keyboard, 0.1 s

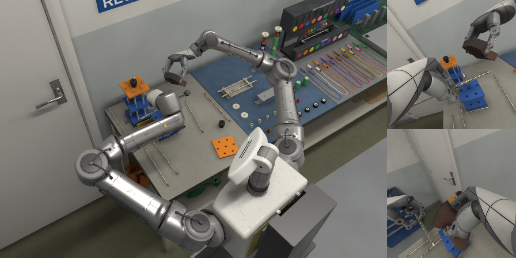R -81 1068 1138, -25 63 -74, -95 0 32, 37, tips 13 19 135, 25 73 136, 7 71 136, -11 71 132. L -121 1102 1004, 9 96 25, 67 13 -73, 0, tips 18 -42 121, 20 -59 122, 7 -49 67, -11 -47 60. Base. Camera 1362, 1 78 63, 100 -1 0

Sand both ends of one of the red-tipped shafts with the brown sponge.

R> r4 x15 L> f1 i1 e9 j2
